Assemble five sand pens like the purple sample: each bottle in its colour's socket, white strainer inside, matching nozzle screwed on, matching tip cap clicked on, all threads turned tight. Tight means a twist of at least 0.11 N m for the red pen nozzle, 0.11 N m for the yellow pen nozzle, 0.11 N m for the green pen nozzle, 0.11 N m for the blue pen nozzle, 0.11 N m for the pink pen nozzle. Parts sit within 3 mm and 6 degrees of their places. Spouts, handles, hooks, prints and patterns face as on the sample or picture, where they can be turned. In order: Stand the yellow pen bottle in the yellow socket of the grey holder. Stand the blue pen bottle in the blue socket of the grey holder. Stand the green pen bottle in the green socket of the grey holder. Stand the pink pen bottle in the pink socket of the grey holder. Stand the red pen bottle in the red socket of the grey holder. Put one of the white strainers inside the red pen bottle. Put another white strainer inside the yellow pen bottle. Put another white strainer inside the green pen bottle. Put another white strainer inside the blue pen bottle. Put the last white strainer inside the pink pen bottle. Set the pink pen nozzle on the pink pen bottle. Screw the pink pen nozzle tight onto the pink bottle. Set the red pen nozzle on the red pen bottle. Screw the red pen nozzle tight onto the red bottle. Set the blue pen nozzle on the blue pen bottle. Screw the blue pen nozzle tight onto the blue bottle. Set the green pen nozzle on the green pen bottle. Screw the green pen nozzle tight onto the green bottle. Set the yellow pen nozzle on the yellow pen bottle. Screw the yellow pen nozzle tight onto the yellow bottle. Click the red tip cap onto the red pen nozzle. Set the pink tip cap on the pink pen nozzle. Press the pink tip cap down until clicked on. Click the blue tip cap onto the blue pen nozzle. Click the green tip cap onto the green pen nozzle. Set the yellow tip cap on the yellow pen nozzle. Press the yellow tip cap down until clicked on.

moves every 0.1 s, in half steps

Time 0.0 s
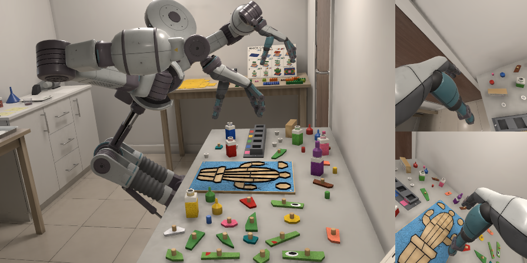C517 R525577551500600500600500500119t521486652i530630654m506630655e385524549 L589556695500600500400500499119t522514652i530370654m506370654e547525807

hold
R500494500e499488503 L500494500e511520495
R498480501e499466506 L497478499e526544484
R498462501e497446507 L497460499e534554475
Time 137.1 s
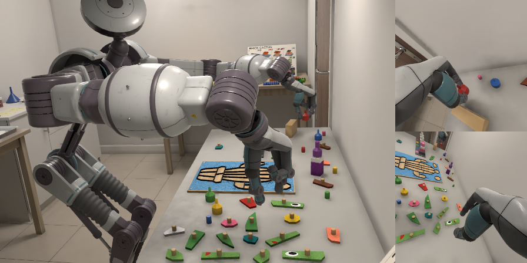C517 R528591431500600500577500563025t521526654i523589655m509554593e412538461 L612615668500600500404500471011t522464653i523421654m509446580e511567749

L423450528501492502500t502478494i503521493m500498499e469480549
L407464536501492502500t503475492i504524492e460482557
L393474540499492503500t503472491i504526490e449482566
L384482543499492503500t504471491i505528490
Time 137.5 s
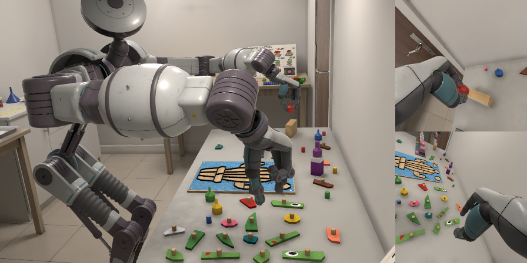C517 R528591431500600500577500563025t521526654i523589655m509554593e412538461 L594607674501600500406501466011t522464653i523421654m509444579e503563761

L380486546499490503500
L384492543501492502500
L393500540502492503500e441486557
L414512532e452486544
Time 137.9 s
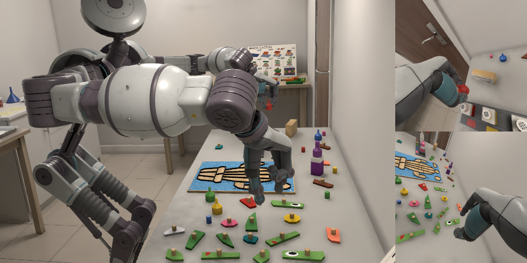C517 R528591431500600500577500563025t521526654i523589655m509554593e412538461 L571605683501600500408501461010t522463653i524420655m509444579e490561774

R500502500 L444524520
L473528510
L492516502t503475492i504526491m500500499
L498504501t502482495i502520494
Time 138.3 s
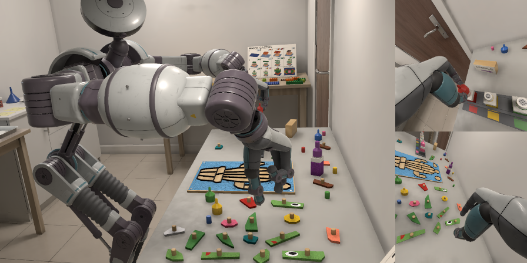C517 R528591431500600500577500563025t521526654i523589655m509554593e411538461 L563609685500600500408500460010t522463653i524420655m509444579e486561777

Lt502489497i501513496m500500498
Lm500500499
L500502500
L500506500502500499500m500500501
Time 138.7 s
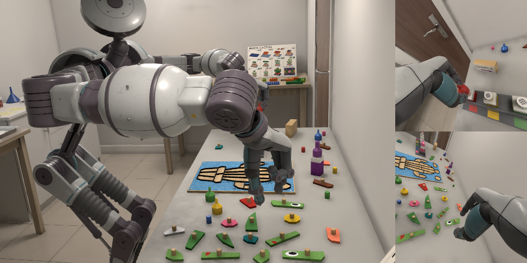C517 R528591431500600500577500563025t521526654i523589655m509554593e411538461 L563609685500600500408500460012t522464653i523421654m509444577e486561777

L498510501504500495500
L497510502504500495500
L498510504502500496500
L499510503
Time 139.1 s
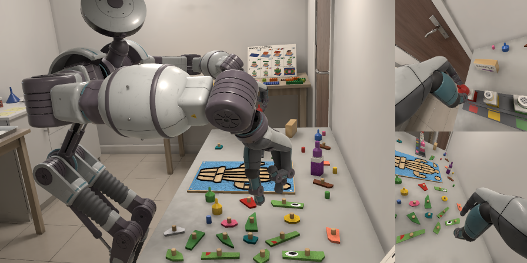C517 R528591431500600500577500563025t521526654i523589655m509554593e411538461 L563610686502600503408503460012t523464653i523421654m509444578e485562777

L500510500
L500510500
L500510500
L500510500
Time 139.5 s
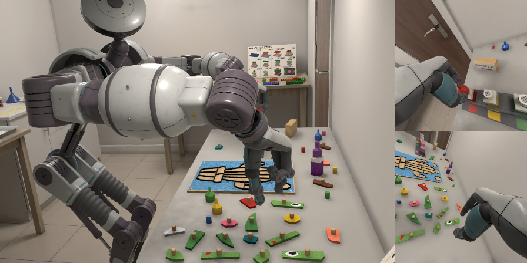C517 R528591431500600500577500563025t521526654i523589655m509554593e411538461 L563613686503600503408503460012t523464653i523420654m509444578e485562778

L500510500
L500508500
hold
Lt501485496i502515496
L500504500t501482495i503518495
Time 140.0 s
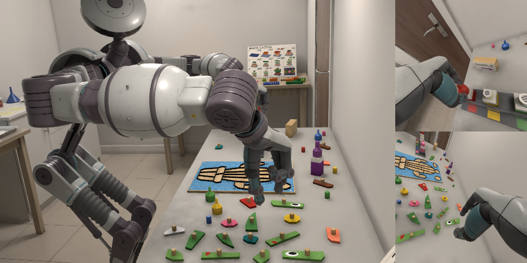C517 R528591431500600500577500563025t521526654i523589655m509554593e411538461 L563614686503600503408503460011t522464653i523421654m509444578e485563778

Lt502479494i504521494
Lt502475492i504525491
L500504500500522500500t503472490i504528489
L502504499500554500500
